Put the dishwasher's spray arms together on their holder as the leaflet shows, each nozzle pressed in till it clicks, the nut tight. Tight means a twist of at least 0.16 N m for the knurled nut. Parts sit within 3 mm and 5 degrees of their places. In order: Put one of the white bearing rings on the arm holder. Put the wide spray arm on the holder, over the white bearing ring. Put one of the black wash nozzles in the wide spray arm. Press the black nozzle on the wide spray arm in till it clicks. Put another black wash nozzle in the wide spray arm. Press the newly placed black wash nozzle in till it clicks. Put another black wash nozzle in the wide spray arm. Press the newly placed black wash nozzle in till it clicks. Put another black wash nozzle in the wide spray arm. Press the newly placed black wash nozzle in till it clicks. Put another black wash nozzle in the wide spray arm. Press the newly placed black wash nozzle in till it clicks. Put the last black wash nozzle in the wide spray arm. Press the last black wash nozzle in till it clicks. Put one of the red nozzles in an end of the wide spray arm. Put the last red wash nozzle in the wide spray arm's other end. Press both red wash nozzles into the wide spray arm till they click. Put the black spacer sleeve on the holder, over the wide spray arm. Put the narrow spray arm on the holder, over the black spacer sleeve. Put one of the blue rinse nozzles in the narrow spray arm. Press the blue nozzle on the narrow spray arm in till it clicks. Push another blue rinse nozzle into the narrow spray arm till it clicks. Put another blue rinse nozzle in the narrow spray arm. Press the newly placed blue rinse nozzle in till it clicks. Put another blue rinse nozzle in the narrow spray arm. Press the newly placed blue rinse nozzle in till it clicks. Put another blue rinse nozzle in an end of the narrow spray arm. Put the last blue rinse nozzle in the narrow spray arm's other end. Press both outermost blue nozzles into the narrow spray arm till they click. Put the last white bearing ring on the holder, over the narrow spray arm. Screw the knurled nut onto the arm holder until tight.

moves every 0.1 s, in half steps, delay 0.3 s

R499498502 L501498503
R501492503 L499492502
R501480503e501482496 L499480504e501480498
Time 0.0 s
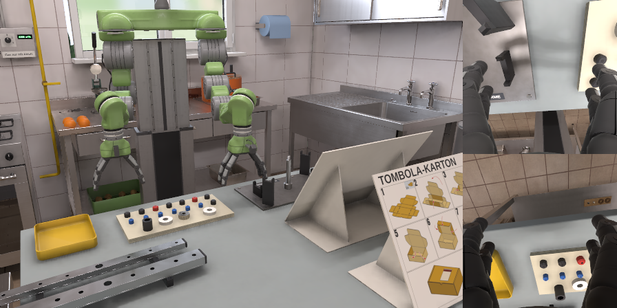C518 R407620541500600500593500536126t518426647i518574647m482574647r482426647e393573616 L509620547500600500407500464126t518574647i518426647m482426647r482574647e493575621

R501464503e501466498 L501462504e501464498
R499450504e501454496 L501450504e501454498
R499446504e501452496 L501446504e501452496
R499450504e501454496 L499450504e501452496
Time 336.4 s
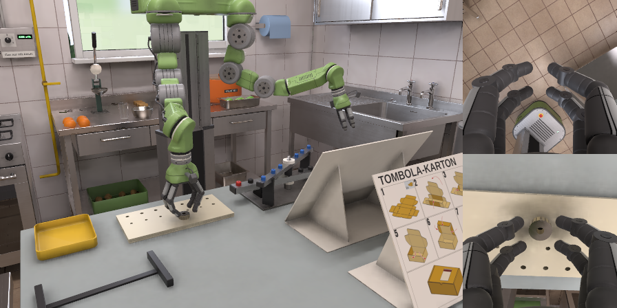C518 R463630511500600499415500447039t519473647i518528646m482528646r482473646e447558587 L635608674534594496491499400018t518517646i518483647m482483647r482517647e540564694

R499514502t500508500i500492500m500492500r500508500
R499518502t500512500i500489500m500489500r500511500
R498516501t500507500i500489500m500489500r500511500
Rt500505500i500496500m500496500r500505500
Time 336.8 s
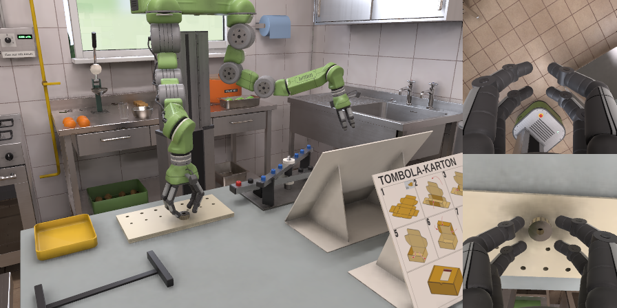C518 R463631511500600500415500447036t519475647i518527646m482527646r482474646e447558586 L634608674534594496491499400018t518517646i518483647m482483647r482517647e540564694

R499502502i500496500m500496500r500503500
Rt500507498i500491497m500491497r500509497
Rt500501500i500499500m500499500r500502500
Rt500504499i500494498m500494498r500507498
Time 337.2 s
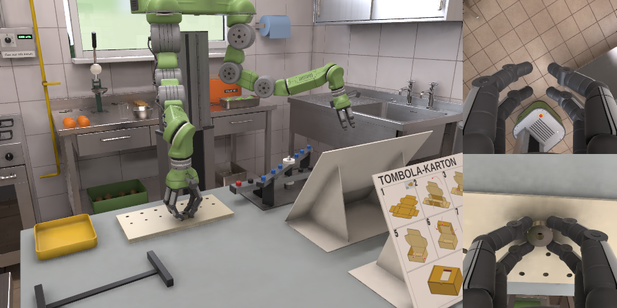C518 R463634511500600500415500447015t519485647i518516646m482516646r482484646e447559586 L635608674534594496491499400018t518517646i518483647m482483647r482517647e540564694

Rt500498501i500501501m500500501r500499501
Rm500500501
Ri500501501
hold
hold
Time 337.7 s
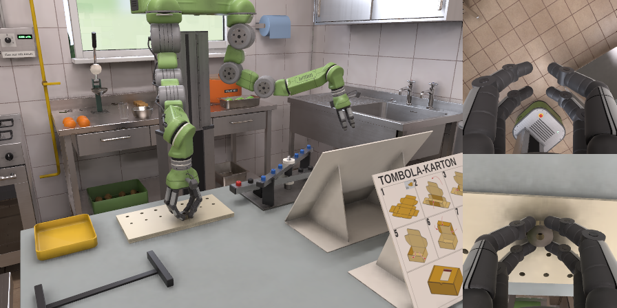C518 R463634511500600500415500447011t519487647i518514646m482514646r482486647e448559586 L635608674534594496491499400018t518517646i518483647m482483647r482517647e540564694

R498498501
R498492501
R499476502
R503458505e503480503
R515438512500496500500
R531426525500490500500
R553424541500484500500
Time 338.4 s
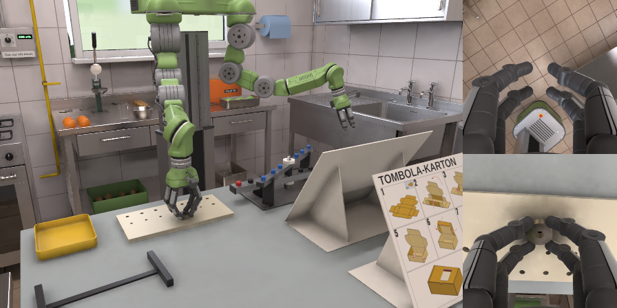C518 R463632511500600500415500447013t519485647i518515647m482514647r482485647e447559586 L635608674534594496491499400018t518517646i518483647m482483647r482517647e540564694

R569432553502480501500
R579442560502480501500
R585452562502480501500
R586460564502480501500
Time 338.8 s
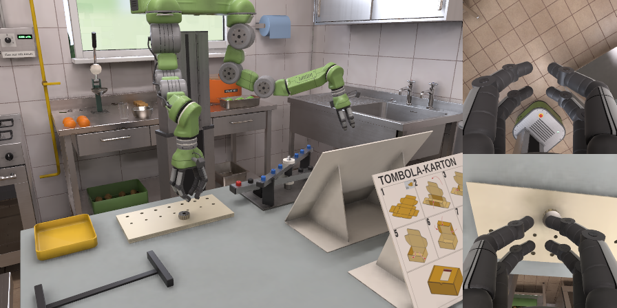C518 R472616517500600499420499440013t519485647i518515647m482514647r482485647e450553593 L634607674534594496491499400018t518517646i518483647m482483647r482517647e540564693

R588466567502480501500
R589470569502482499500
R589474569502482499500
R590476567502482501500
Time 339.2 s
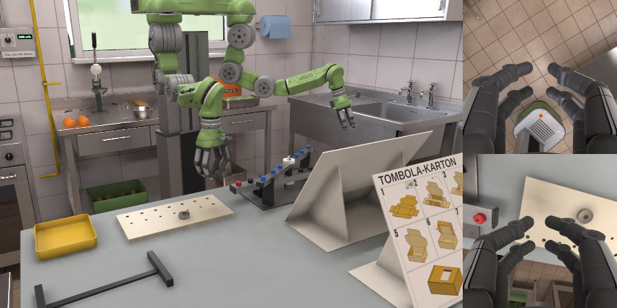C518 R489607530500600499430499429013t519485647i518515647m482514647r482485647e456551600 L635608674533594496491499400018t518517646i518483647m482483647r482517647e540564693

R590480567502482501500
R590482567501484498500
R590486567501484498500
R590490567502486499500
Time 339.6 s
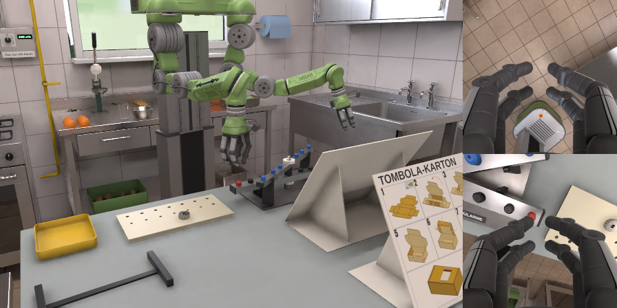C518 R509601544499600499440499420013t519485647i518515647m482514647r482485647e463549605 L635608674534594496491499400018t518517646i518483647m482483647r482517647e540564693

R587494569502486499500
R586496566501490498500
R579502560501492498500
R562504548
